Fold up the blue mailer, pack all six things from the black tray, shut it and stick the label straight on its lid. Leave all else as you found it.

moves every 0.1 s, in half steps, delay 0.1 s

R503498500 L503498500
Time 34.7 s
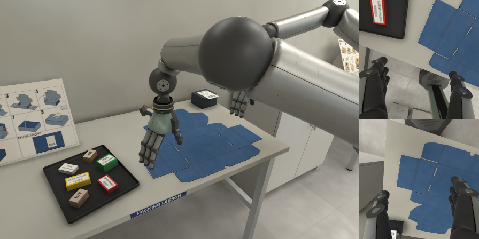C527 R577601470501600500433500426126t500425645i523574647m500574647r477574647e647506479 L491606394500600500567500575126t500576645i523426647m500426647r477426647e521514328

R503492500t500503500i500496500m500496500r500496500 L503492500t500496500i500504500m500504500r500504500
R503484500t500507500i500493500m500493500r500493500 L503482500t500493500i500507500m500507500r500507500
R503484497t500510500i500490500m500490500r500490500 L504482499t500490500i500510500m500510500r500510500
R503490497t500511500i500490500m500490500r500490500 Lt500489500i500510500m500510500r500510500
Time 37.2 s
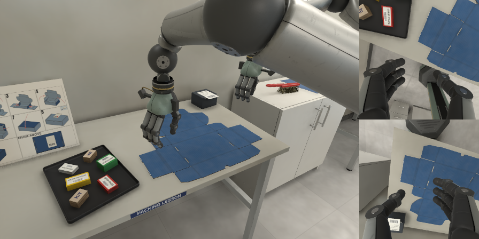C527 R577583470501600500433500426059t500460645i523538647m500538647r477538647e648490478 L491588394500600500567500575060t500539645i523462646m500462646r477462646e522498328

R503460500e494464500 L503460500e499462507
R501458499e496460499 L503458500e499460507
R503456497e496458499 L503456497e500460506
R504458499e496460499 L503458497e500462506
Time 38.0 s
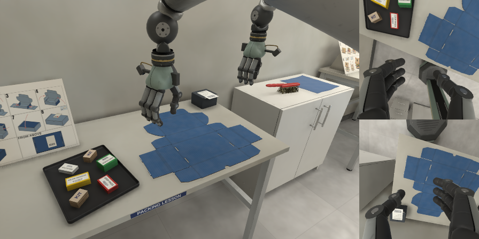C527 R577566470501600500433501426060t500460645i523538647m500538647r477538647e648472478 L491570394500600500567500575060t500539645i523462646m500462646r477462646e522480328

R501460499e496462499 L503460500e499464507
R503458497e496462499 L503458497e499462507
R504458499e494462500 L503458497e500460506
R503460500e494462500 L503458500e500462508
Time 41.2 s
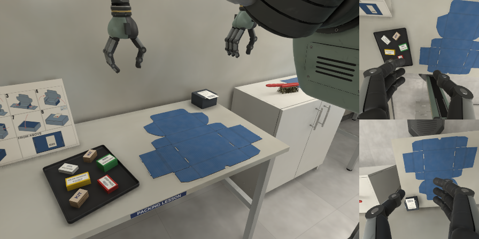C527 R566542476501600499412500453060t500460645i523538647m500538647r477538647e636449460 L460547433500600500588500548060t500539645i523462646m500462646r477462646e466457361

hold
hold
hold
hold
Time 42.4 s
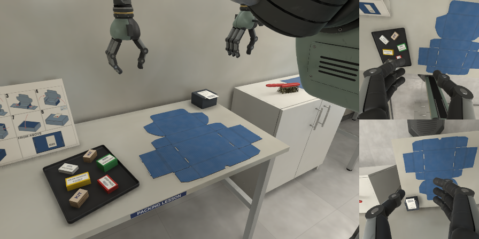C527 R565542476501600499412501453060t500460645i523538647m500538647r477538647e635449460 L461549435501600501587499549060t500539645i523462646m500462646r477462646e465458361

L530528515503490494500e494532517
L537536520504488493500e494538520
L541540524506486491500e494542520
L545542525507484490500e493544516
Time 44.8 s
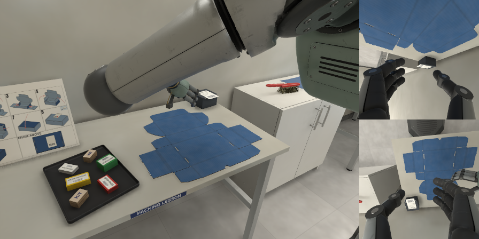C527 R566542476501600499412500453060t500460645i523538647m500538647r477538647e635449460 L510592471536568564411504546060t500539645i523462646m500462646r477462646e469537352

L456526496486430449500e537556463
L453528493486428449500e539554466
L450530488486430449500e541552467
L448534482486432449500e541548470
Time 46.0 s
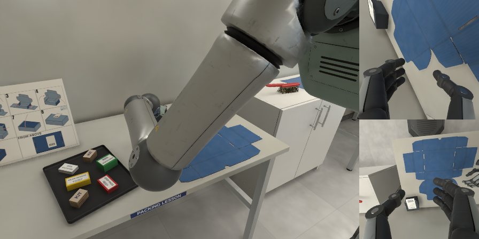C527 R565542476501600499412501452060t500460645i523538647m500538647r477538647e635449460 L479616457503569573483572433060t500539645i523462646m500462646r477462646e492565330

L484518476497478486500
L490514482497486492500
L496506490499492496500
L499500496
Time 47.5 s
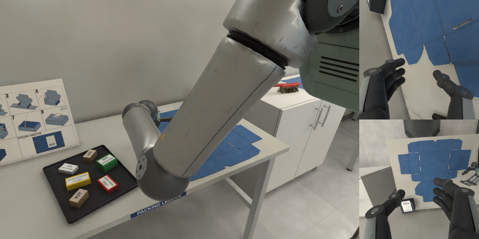C527 R561546473497600495413495451060t500460645i523538647m500538647r477538647e634453463 L475620452499570571501571430060t500539645i523462646m500462646r477462646e496567327

R467524470489498511500e496546518
R464524468487500513500e497554520
R460524466486500514500e497558520
R460526466486502517500e499564518
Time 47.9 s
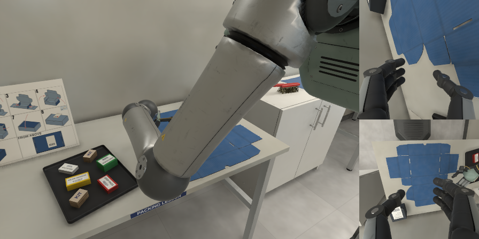C527 R553551467489598487414484451060t500460645i523538647m500538647r477538647e633463466 L475620452499570571501571430060t500539645i523462646m500462646r477462646e496567327

R460524466485504518500e503570517
R460522466482504518500e503572514
R459522468480506520500e507576513
R462520473480510520500e510582510
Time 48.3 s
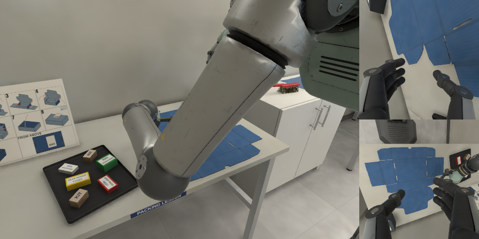C527 R543557459476594475416467456060t500460645i523538647m500538647r477538647e634478470 L475620452499570571501571430060t500539645i523462646m500462646r477462646e496567327

R465520476480512520500e511588506
R469518483480514520500e517584500
R470518490479518519500e520586494
R476520499479520519500e520586491
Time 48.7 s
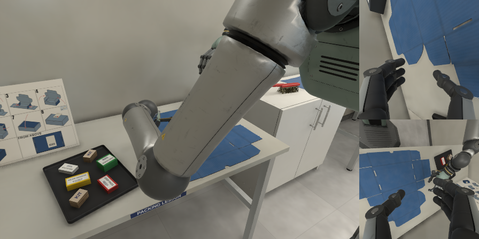C527 R534561454461585465419450469060t500460645i523538647m500538647r477538647e636496471 L475620452499570571501571430060t500539645i523462646m500462646r477462646e496567327

R483522506479522519500e525590486
R490524513479524516500e528588480
R496528521480528514500e530584476
R499530527483528514500e530582470
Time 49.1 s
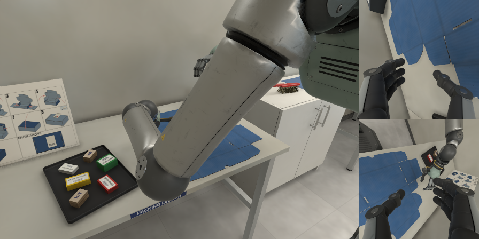C527 R529567456442571460424436495060t500460645i523538647m500538647r477538647e644519467 L475620452499570571501571430060t500539645i523462646m500462646r477462646e496567327

R499530533487526516500e527580464
R495526537493526518500e521578462
R486522540500526520500e514576457
R482518544507526521500e505576452 L501498499
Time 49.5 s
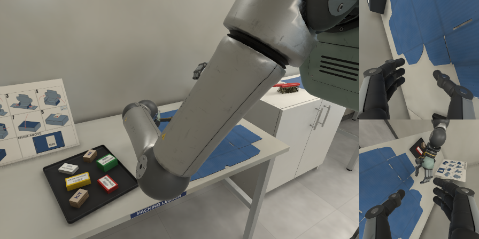C527 R528573463429561466432428514060t500460645i523538647m500538647r477538647e648532461 L475620452499570571501571430060t500539645i523462646m500462646r477462646e496567327

R479514550516526521500e498574448 L501498499
R481512557520526520500e491572443
R489514562521530515500e486572438
R505522566521532510500e485568432
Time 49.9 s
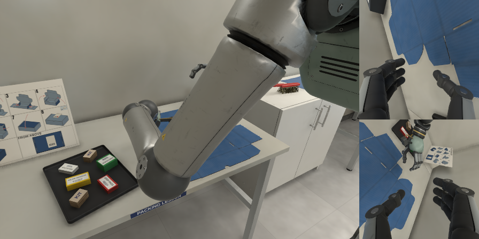C527 R523577477414550490449416518060t500460645i523538647m500538647r477538647e648553446 L475620452499570571501571430060t500539645i523462646m500462646r477462646e496567327

R522532566520532503500e485562429
R537544565516532496500e487556428
R553556558511532491500e490550428
R562566548507530487500e493542431
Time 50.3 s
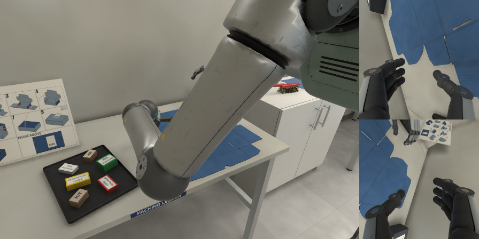C527 R528586492415550517453414518060t500460645i523538647m500538647r477538647e646565430 L475620452499570571501571430060t500539645i523462646m500462646r477462646e496567327

R570570538503528486500e494536435
R575572526500524483500e494530438
R576570517498522482500e494524443
R574568508497518483500e497520449
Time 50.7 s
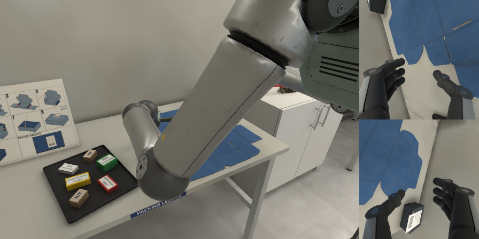C527 R542600500425557532449418526060t500460645i523538647m500538647r477538647e645571419 L475620452499570571501571430060t500539645i523462646m500462646r477462646e496567327

R566562501496516484500e497516458
R558554498494512486500e497512463
R549544495494510489500e497508472
R540534494496508490500e498506479
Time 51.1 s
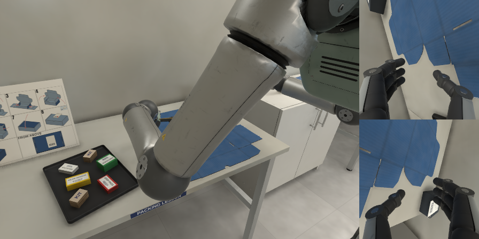C527 R558614501436567538443426535060t500460645i523538647m500538647r477538647e645575409 L475620452499570571501571430060t500539645i523462646m500462646r477462646e496567327

R525520494e499504487
R513508496500502497500
hold
hold
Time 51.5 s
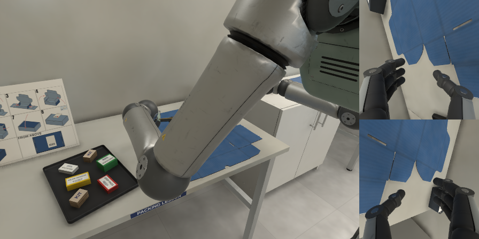C527 R564620501441571539441429539060t500460645i523538647m500538647r477538647e646576405 L475620452499570571501571430060t500539645i523462646m500462646r477462646e496567327

hold
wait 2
R500498500
hold
hold
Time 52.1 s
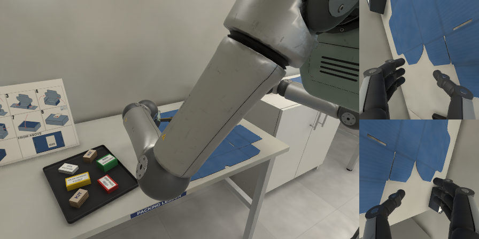C527 R563620501441571539441429539060t500460645i523538647m500538647r477538647e645576405 L475620452499570571501571430060t500539645i523462646m500462646r477462646e496567327

hold
R499532496 L499532496
R496562493 L497562492499500499500
R499560493 L500558494
R500536497 L500536497
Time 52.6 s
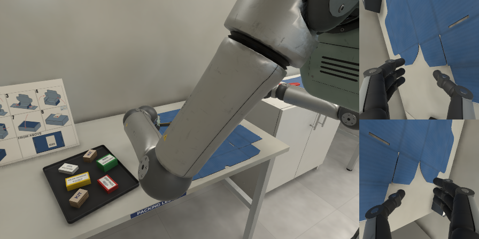C527 R563629500441571539441429539060t500460645i523538647m500538647r477538647e645576405 L475629451499571570501570429060t500539645i523462646m500462646r477462646e497568328

R501520499 L501520499
R503510497 L503510494
R508510486 L514506483
R513508476 L524506470
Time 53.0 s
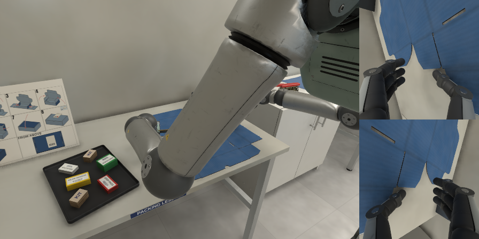C527 R563632500441570539441429539056t500464645i523538647m500538647r477538647e646576404 L475632451499571571501571429057t500537644i523462646m500462646r477462646e498568327

R517504469t500495500 L529502459t500505501
R520502466t500492501 L534502452
R520502466t500491501 L534502452t500507501
R520504466t500491501 L535502453t500508501
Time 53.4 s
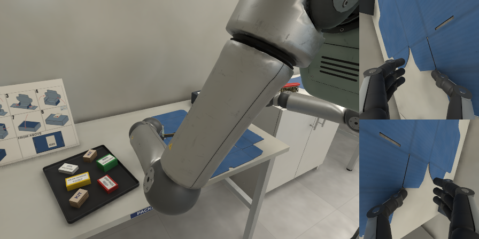C527 R566632494441570539441429538055t500465644i523538647m500538647r477538647e650577399 L481633442499571571501571429056t500536644i523462646m500462646r477462646e501569317

R520504466t500490501 L535502453t500509501
R518504465 L535504453t500509501
R518506465t500489501 L537504452t500509501
R520506466t500488500 L537504452t500510501
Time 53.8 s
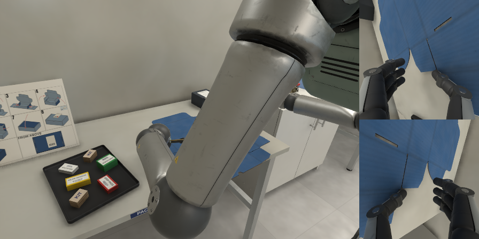C527 R569632488441570539441429538056t500464645i523538647m500538647r477538647e653577394 L487632434499571571501571429057t500537645i523462646m500462646r477462646e503568309

R521506465e513500467 L537506452
R520506466t500487500e511500469 L534506455t500510500
R513506476 L524506470t500511500
Rt500487501
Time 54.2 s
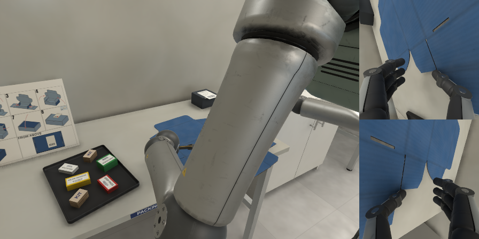C527 R573632481441570539441429538058t500462644i523538647m500538647r477538647e656577387 L494632423499571571501571429058t500537645i523462646m500462646r477462646e507566298

Lt500512500
Rt500487501
Lt500512501 B499500500
Lt500512501 B492502500
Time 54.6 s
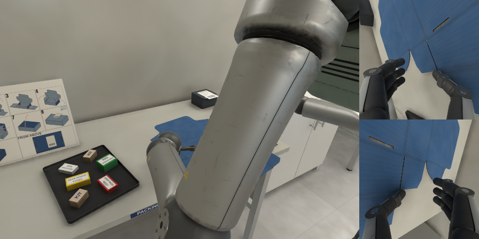C527 R573632481441570539441429538059t500461645i523538647m500538647r477538647e656577387 L494632423499571571501571429059t500538644i523462646m500462646r477462646e507566298

Rt500487501 B481504500
R503508486 Lt500514501 B475505499
Rt500484500 B481503499
Lt500515500
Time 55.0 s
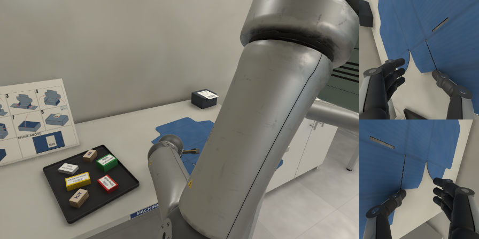C527 R576632473441570540441429538058t500462645i523538647m500538647r477538647e659577378 L497632415499571571501571429059t500538645i523462646m500462646r477462646e509566289

Lt500513500
L499510510497500500500
R499514507497500500500
Rt500489501 L500512503t500510500
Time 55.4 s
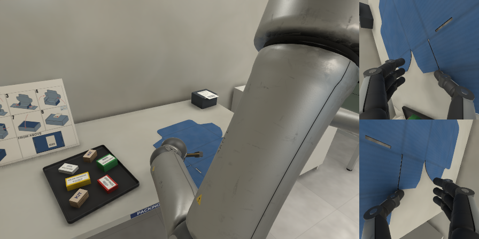C527 R577631471441571539441429539061t500459644i523538647m500538647r477538647e659577378 L498631414499571570501570429062t500542645i523462646m500462646r477462646e509566289

Lt500509500
Rt500490501
Lt500508501
Rt500491501
Lt500507501
R499490501500500500500t500492501 L492488509506498500500t500512501i500496500m500496500r500496500
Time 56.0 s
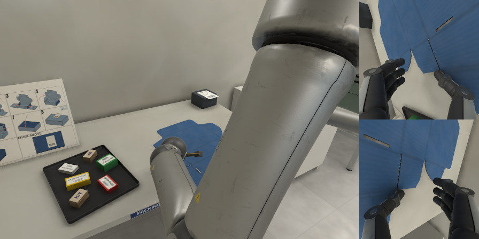C527 R577631472441571538441430539061t500459645i523538647m500538647r477538647e659577378 L498631414499572570501570428062t500541644i523462646m500462646r477462646e509566289

R499464499t500492501 L477458523520496500500t500516500i500492500m500492500r500492500
R501454479501498501500t500502500i500497500m500497500r500497500 L463446534531502500500t500515499i500489500m500489500r500489500
R507472439501492501500t500510500i500493500m500493500r500493500 L458462540534518497500t500506499i500489500m500489500r500489500
R509490408501488501500t500511499i500490500m500490500r500490500 L451476547537532494500t500501500
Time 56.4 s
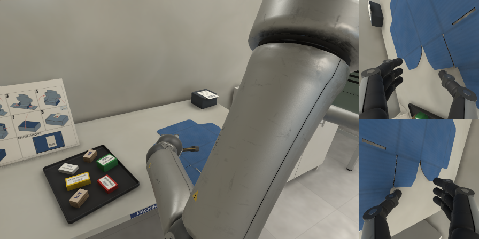C527 R576626471441572538440430539067t500453646i523538647m500538647r477538647e660577377 L493625419499563578501578437081t500554645i523455647m500455647r477455647e508566289

R509502397500486500500t500511499i500489500m500489500r500489500 L447482551537536494500t500498500
R508508398500484500500t500511500i500488500m500488500r500488500 L449488551533534496500
R508510395499484501500t500512500i500489500m500489500r500489500e532480431 L456498550530532496500t500498500
R511510398500486503500t500512500i500495500m500495500r500495500 L473508541521522496500
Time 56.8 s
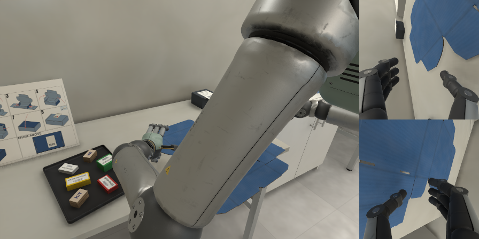C527 R578626446437572531436430532039t500467645i523524647m500524647r477524647e670573359 L481621432524538589491593463089t500555645i523448646m500448646r477448646e493563308

R509508397501486501500t500512500i500496500m500496500r500496500 L490522530510510499500
R509508394500486500500t500505499i500496499m500496499r500496499 L503526517
R509508397500486500500t500501500i500499500m500499500r500499500 L504514507
R509510397500486500500t500502500i500499500m500499500r500499500
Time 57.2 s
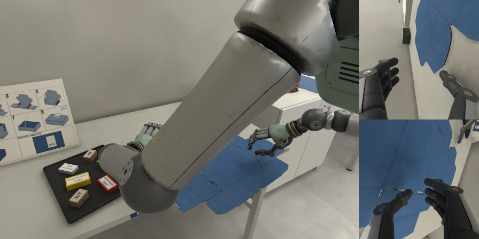C527 R580628423434571524433430525023t500478645i523518646m500518646r477518646e677566344 L479625438532531590490595471088t500554645i523448646m500448646r477448646e491562318

R509512397500486500500t500504499i500499500m500499500r500499500e521462442
R508518415500488500500t500511496i500495498m500495498r500495498e512468453
R504528445500492503500t500502500i500499500m500499500r500499500e503482475
R504540473t500502500i500499500m500499500r500499500
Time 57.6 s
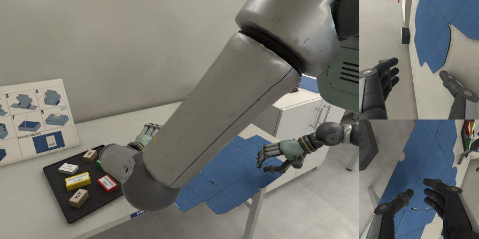C527 R581631403432571518431430518015t500483643i523516646m500516646r477516646e680559334 L479625438532531590490595471088t500554645i523448646m500448646r477448646e491562318

R504550490500498500500t500497502i500502501m500502501r500502501
R501540499 L509498506
R503520500t500497502 L518498518
Rt500497501 L526498531
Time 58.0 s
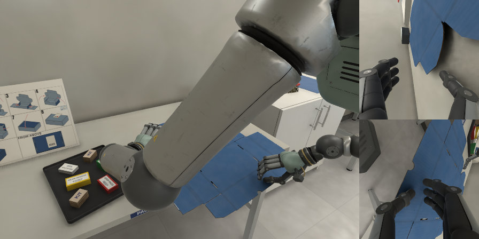C527 R581639401431571517432429517016t500483644i523517646m500517646r477517646e679560335 L480625438532531590490595470088t500554645i523448646m500448646r477448646e491562318

Rt500497501 L528498534
Rt500497501 L530498532
R501500499t500497501 L530498532
R500486500t500496501i500501500 L521498527
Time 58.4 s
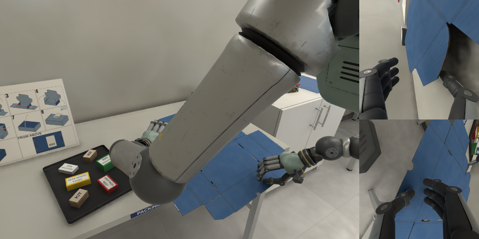C527 R581640401431571517431429517018t500482645i523517646m500517646r477517646e679560336 L485625446532531590490595471088t500554645i523448646m500448646r477448646e494564323

R500458500 L514498514
R489446509500502500500
R468458524501504504500t500501500m500501500
R446478540501506507500r500501500
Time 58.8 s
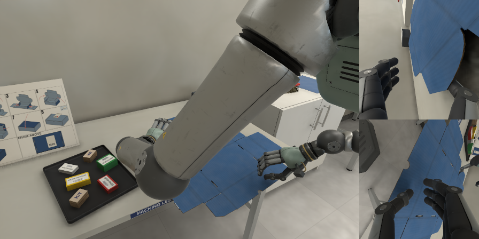C527 R580633402432571518431429518021t500478645i523518646m500517646r477517646e679559335 L488625449531531590490595470088t500554645i523448646m500448646r477448646e495565326

R431490553503506508500
R427496557503506508500e435540531
R424498557501508510500 Lt500500501
R438506546503508508500
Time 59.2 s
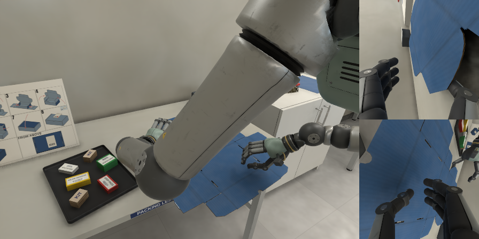C527 R566630413429566522437425520020t500480645i523518646m500518646r477518646e668567340 L488626449531531590490595470088t500554645i523448646m500448646r477448646e495565326

R459516530
R482528513501502501500
R496534504 Lt500499500
R503532500 L507492501503506506500i500503500m500503500r500503500
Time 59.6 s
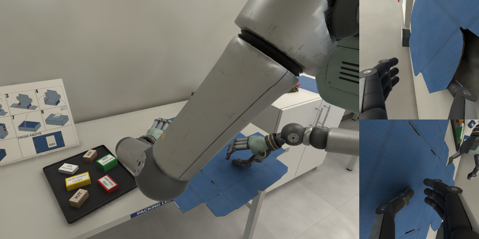C527 R556633420427563526440423521020t500480645i523518646m500518646r477518646e659571346 L488625449531531590490595470088t500554645i523448646m500448646r477448646e495565325

L520482506509518520500t500495500
R501514499t500492503 L531472505513526530500t500488500i500506501m500506501r500506501
Rt500489503 L537462500520528531500t500481499i500509500m500509500r500509500
Rt500486504 L541458490524526530500t500483499
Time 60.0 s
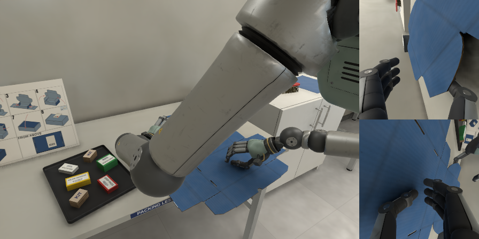C527 R556636421427563526440423521010t500490641i523518646m500518646r477518646e659572347 L493621450539530587471594481079t500549645i523452647m500452647r477452647e491562326

Rt500483505 L541456481527526527500i500507500m500507500r500507500
Rt500481506 L541458476527526527500t500509500i500495500m500495500r500495500
Rt500478507 L542462471527524527500t500513500
Rt500476507 L542466466528524525500t500514500
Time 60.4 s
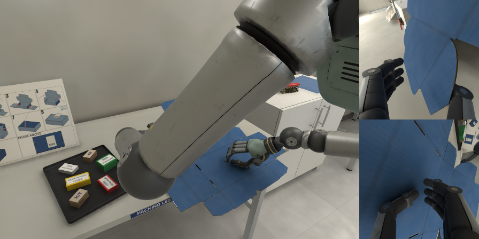C527 R556636421427563526440422521010t500490640i523518646m500518646r477518646e659572347 L501612445550522584450586507070t500544645i523456647m500456647r477456647e488559320

Rt500475508 L541468462528524525500t500508500
Rt500474507 L541474456528524528500
Rt500472507 L538478453530524527500t500499500
Rt500472507 L535482450531524528500t500496500
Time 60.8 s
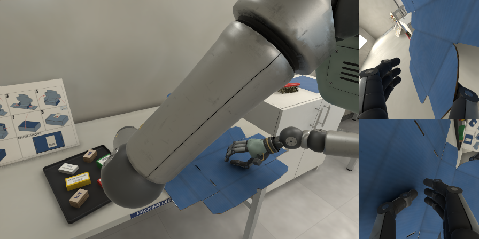C527 R555636421427563527441422520014t500487642i523518646m500518646r477518646e659572347 L509606436561517578437570534088t500558644i523452647m500452647r477452647e483556313

Rt500471506 L534488452533522527500t500494500
Rt500471506 L534492449534520525500t500493501
Rt500471505 L534496449535518524500t500492501
Rt500470505 L535502450534516525500t500492501
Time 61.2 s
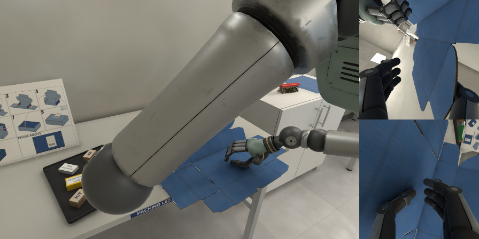C527 R555635421427563527441422520016t500484644i523518646m500518646r477518646e659572347 L516604425569511571432545559085t500555644i523452647m500452647r477452647e480552308

Rt500470505 L536508449534516528500t500492501
Rt500470505 L535512450533514530500t500492501
L534516452533514530500t500493500
Rt500470504 L529522453534514528500t500494500
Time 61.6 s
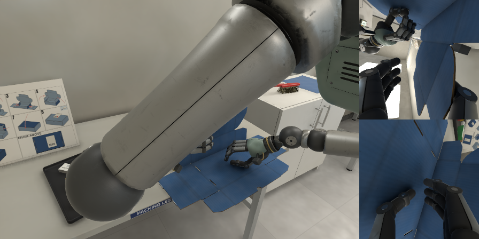C527 R555635421427562527441422520017t500483644i523518646m500518646r477518646e659572347 L522605415574509566433517572081t500551645i523452647m500452647r477452647e479549304

L528526455534514528500
Rt500470504 L528530455534512528500
Rt500470504 L529532453534512528500t500498500
L531540452536512527500
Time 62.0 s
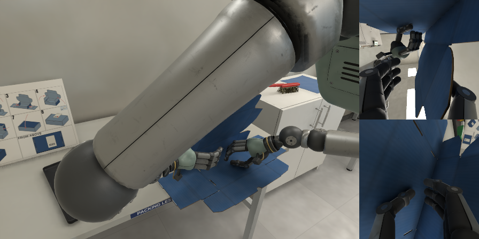C527 R555635421426562527441422520018t500482644i523518646m500518646r477518646e659572347 L529611403579508561442478579077t500547645i523452647m500452647r477452647e477547302

L531544455537508528500t500499500
L514526474
L483488509487496490500
L456460536462492473500
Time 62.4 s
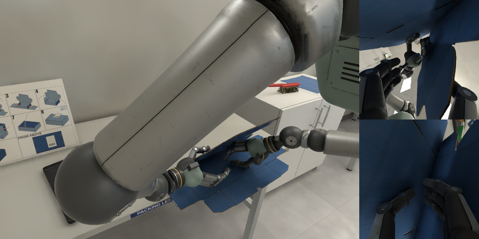C527 R555635421426562527441422520018t500483644i523518646m500518646r477517646e659572347 L533618396581509559451455574081t500551645i523452647m500452647r477452647e477547302

L442454544453488471500
L438458543450486471500t500498500
L434468539449486472500t500499500
L431476530450482476500t500502500i500497500m500497500r500497500
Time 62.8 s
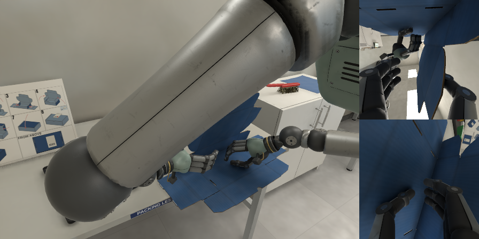C527 R555635421426562527441422520018t500482644i523518646m500518646r477518646e659572347 L522610404577512562438492578078t500548645i523452647m500452647r477452647e475545301

L429486515452478480500t500507500i500494500m500494500r500494500
L426490500452474480500t500510500i500493500m500493500r500493500
L429494489453472482500t500510500
L441496489463476486500t500505500
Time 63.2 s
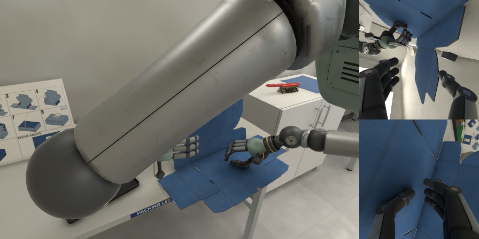C527 R555635421427562527441422520018t500482644i523518646m500518646r477518646e659572347 L503606407568525568428535560090t500554645i523446647m500446647r477446647e473539296

Rt500471503 L472498494482488493500
hold
L501500501
Rt500472504
